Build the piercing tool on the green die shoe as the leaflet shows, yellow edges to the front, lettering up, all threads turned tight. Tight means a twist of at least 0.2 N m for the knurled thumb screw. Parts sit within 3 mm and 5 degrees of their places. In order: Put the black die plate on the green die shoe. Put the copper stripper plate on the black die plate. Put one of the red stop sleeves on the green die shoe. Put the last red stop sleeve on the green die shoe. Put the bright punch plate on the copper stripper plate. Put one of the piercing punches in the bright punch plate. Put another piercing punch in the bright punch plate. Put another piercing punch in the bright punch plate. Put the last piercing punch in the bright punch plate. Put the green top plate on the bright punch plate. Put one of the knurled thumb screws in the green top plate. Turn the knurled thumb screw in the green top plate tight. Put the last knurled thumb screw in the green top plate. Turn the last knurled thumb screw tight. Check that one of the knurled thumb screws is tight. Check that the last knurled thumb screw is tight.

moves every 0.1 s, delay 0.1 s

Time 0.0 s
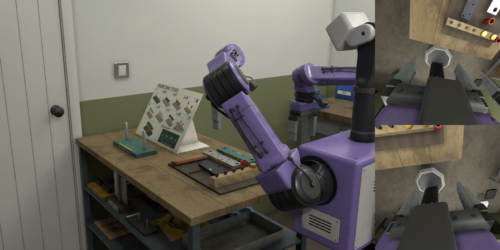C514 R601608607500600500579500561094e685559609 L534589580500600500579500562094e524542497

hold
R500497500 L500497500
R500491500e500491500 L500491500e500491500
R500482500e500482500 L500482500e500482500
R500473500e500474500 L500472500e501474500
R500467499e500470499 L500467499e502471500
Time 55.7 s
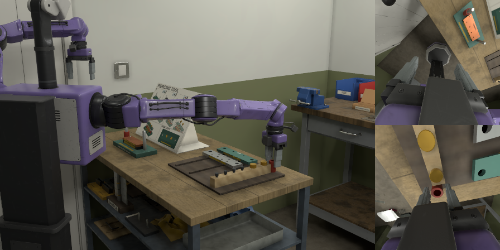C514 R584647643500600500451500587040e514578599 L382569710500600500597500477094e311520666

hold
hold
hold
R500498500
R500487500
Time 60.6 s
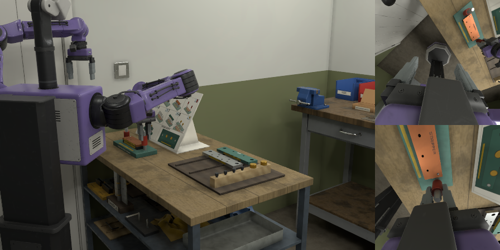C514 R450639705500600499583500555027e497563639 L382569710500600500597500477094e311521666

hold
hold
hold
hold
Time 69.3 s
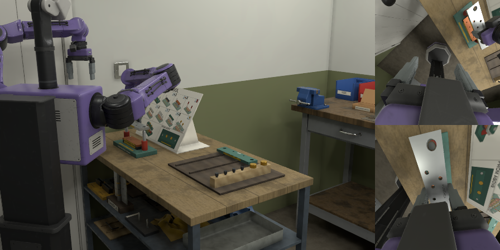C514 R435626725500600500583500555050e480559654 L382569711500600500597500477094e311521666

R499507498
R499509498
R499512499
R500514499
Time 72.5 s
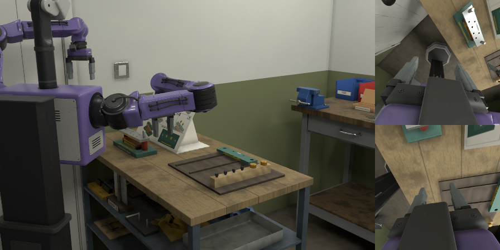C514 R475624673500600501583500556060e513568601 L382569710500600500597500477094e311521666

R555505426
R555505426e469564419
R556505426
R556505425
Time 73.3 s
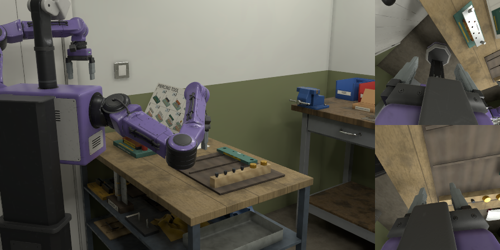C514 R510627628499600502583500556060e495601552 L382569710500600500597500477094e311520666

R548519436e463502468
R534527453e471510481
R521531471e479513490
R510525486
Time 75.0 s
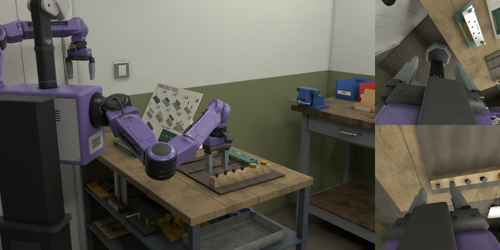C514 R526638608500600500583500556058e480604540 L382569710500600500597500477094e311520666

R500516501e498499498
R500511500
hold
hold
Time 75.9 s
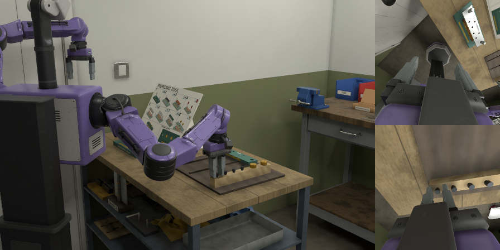C514 R526644608500600500583500556024e480605540 L382569710500600500597500477094e311521666

R500500500500500500500
R500494500
R500482500
R500463501
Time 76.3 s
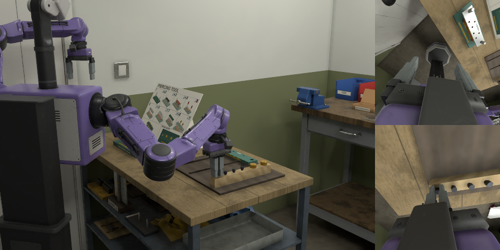C514 R526643608500600500583500556012e480605540 L382569710500600500597500477094e311521666

R498443502
R491431510e520454502
R481429524
R468441540
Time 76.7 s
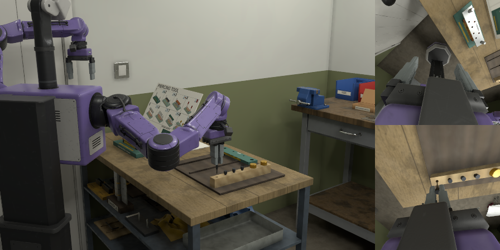C514 R526629608501600500583499555012e483595539 L382569710500600500597500477094e311521666

R456460555
R448478565
R444491570
R443497571
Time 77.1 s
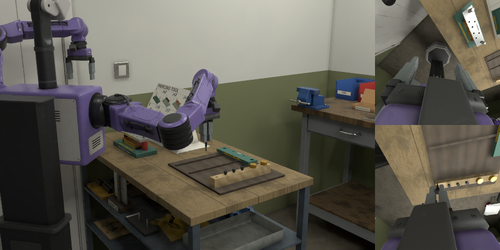C514 R517614620501600500583499555012e493581545 L382569710500600500597500477094e311521666

R442500571
R441501571
R441501572
R441500572
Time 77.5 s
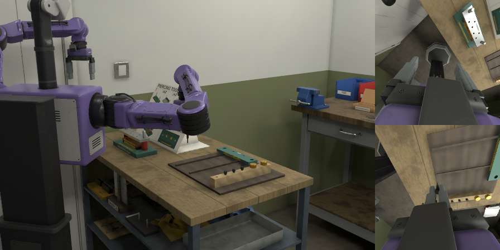C514 R499613642501600499583500556012e507577564 L382569710500600500597500477094e311521666

R441500572
R441500572
R441500572
R441500572
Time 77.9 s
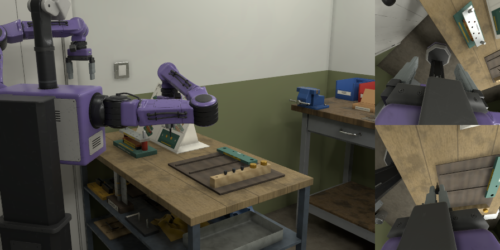C514 R479613667500600499583500556012e514578594 L382569710500600500597500477094e311521666

R441500572
R441500572e470499587
R441500572e462499582
R442500572e453500579
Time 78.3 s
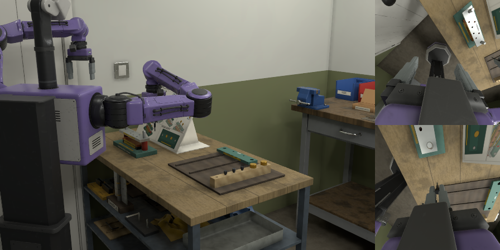C514 R464613686500600499583501556012e509578623 L382569710500600500597500477094e311521666

R442500572e447499572
R442500572e439499568
R442500572e432499562
R445507567e431503552
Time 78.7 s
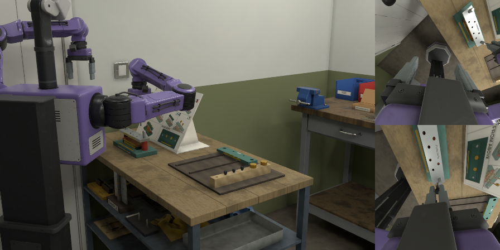C514 R444613711500600498583501556012e493577647 L382569710500600500597500477094e311521666

R451519559e435509541
R463530544e448517528
R478535528
R490531514
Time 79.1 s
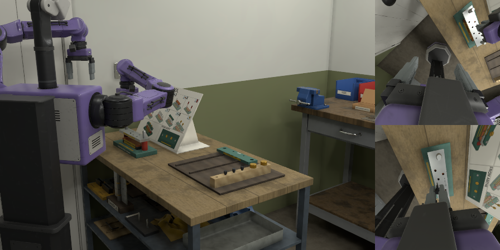C514 R428617730500600498583501556012e472579662 L382569711500600500597500477094e311520666

R497521505
hold
hold
hold
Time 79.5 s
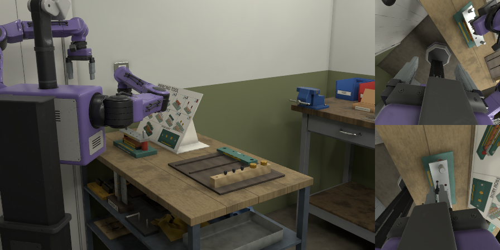C514 R425625734500600500583500556012e469583663 L382569710500600500597500477094e311521666

hold
hold
R500505500
R500511500501500500500
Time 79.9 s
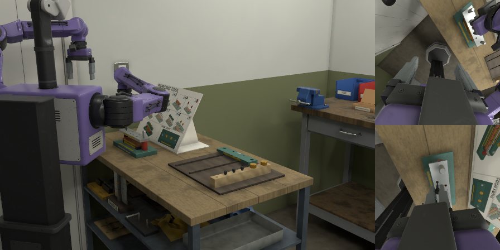C514 R425625734500600500583500556012e469583663 L382569710500600500597500477094e311521666

R499516499
R500518499
R500519499
R500518500
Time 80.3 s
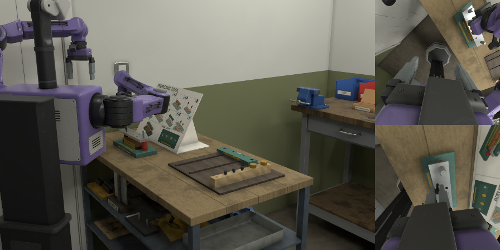C514 R425630734500600501583499556012e469585663 L382569710500600500597500477094e311521666

R500518500e499513499
R500517500
R500513500
hold
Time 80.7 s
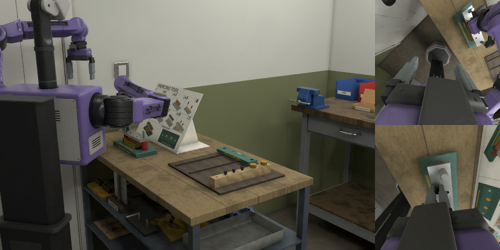C514 R425635734500600501583499556012e469589663 L382569710500600500597500477094e311520666

hold
hold
R500501500500500500515
hold
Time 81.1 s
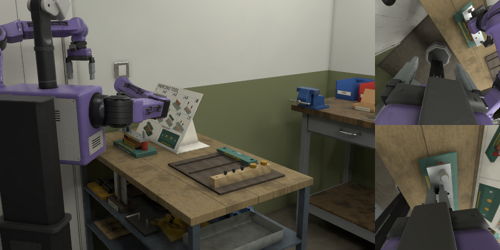C514 R425636734501600501583499556016e469590662 L382569710500600500597500477094e311520666

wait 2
R499499499
R500489500
R501476498
R509464490
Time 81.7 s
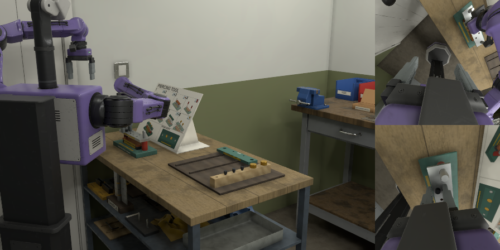C514 R425636734500600501583499556027e469589662 L382569710500600500597500477094e311520666

R520460478e529482487
R535470461e547489475
R548483448e560498461
R557495437e567501448
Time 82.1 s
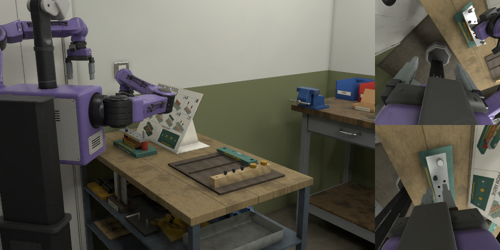C514 R430625729500600501583499556027e477584659 L382569710500600500597500477094e311521666

R560501432e566502438
R561503430e560503432
R561503430e552501428
R561504430e545499423
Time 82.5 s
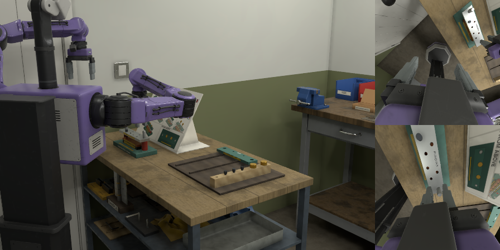C514 R448624709500600502583499556027e497585642 L382569710500600500597500477094e311520666

R562504430e538495417
R562504429e530492412
R562503429e521489407
R561503429498500500500
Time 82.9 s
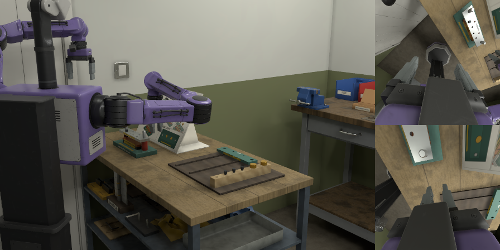C514 R467625688500600502583499556027e511584617 L382569710500600500597500477094e311521666

R561503430
R561503430
R561503430
R562503430
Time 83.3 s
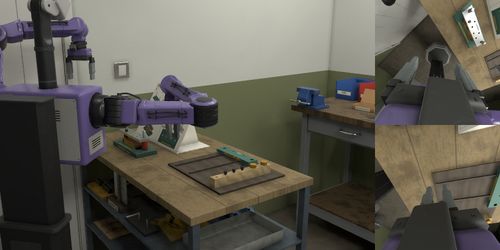C514 R486626667500600501583499556027e514579587 L382569710500600500597500477094e311520666

R562503430
R562503430
R562503430
R562503430e462494448
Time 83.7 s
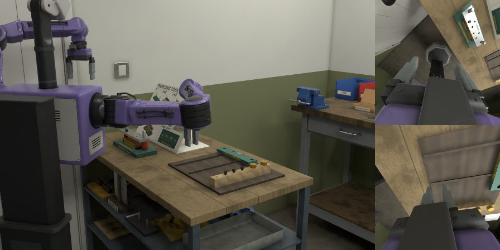C514 R506627645500600501583500556027e505574561 L382569710500600500597500477094e311520666

R561505430e465498458
R557512434e469504465
R551520442
R537528457
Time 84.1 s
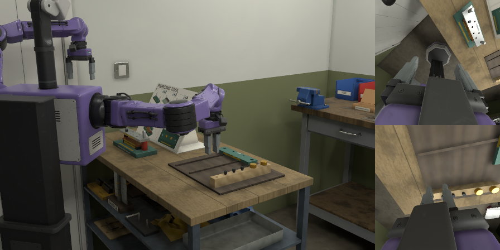C514 R524628625499600501583500556027e494573546 L382569710500600500597500477094e311521666

R523531473
R511524487
R504514495
hold
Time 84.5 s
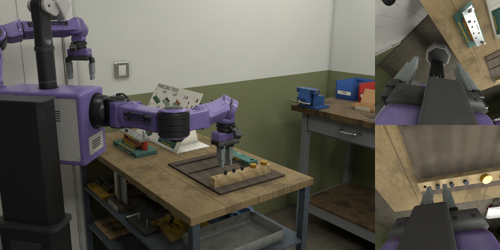C514 R534637614499600501583500556027e490576542 L382569710500600500597500477094e311521666

hold
hold
hold
R500505500
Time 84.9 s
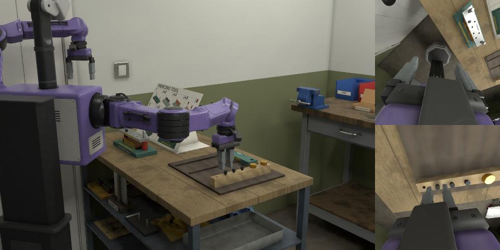C514 R534638613500600500583500556027e490577542 L382569710500600500597500477094e311521666

R500510499
R500514499
R500514499
R500511500
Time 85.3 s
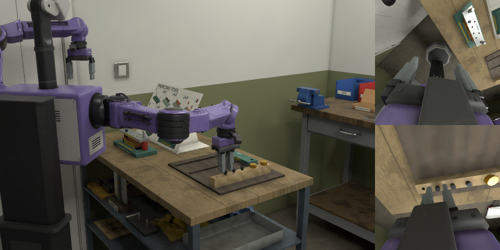C514 R534641613500600500583500556027e490577542 L382569710500600500597500477094e311521666

hold
hold
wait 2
R500500500500500500474
hold
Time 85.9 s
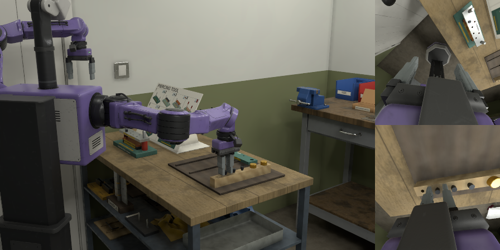C514 R534644613500600500583500556027e490578542 L382569710500600500597500477094e311521666

hold
hold
R500498500
R500488500
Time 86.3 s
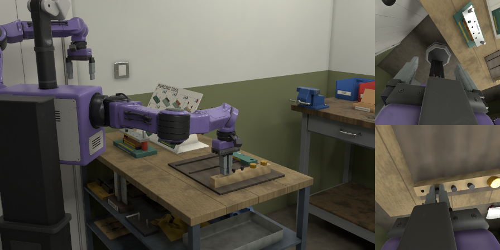C514 R534644613500600500583500556012e490578542 L382569710500600500597500477094e311521666

R500475500
R499455500
R496438503
R487430513
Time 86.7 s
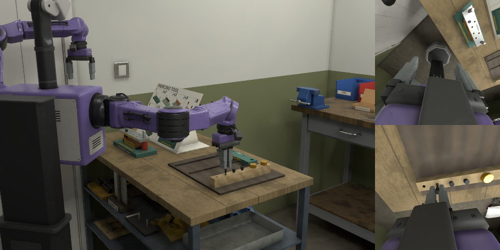C514 R534635613500600501583499555012e490576542 L382569710500600500597500477094e311521666

R476432526
R463448541
R453466553
R445483561
